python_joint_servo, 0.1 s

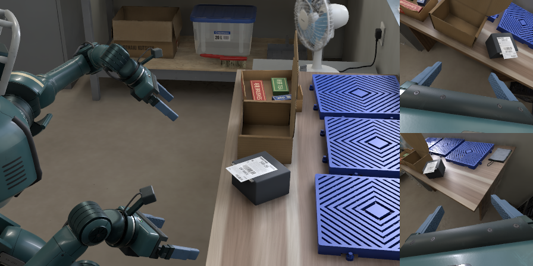R joints 48 62 -22 111 -94 68 -5, 523 -258 179, 62 54 -57, 66 -75 0, 110. L joints 90 70 -63 132 -113 97 69, 445 298 183, 66 15 -74, 23 -97 1, 110. Torso joints 196. Base. Camera 664 -1178 948, -8 86 -50, 100 8 -2
right.servo_j([0.846, 1.078, -0.387, 1.935, -1.633, 1.192, -0.093])
right.gripper.move(0.110)
left.servo_j([1.569, 1.219, -1.099, 2.298, -1.967, 1.686, 1.203])
left.gripper.move(0.110)
torso.move(0.196)
base.move(0.000, 0.000, 0.000)

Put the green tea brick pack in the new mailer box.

right.servo_j([0.847, 1.077, -0.389, 1.935, -1.635, 1.192, -0.093])
left.servo_j([1.568, 1.220, -1.100, 2.298, -1.968, 1.684, 1.202])
base.move(0.002, 0.016, -0.005)
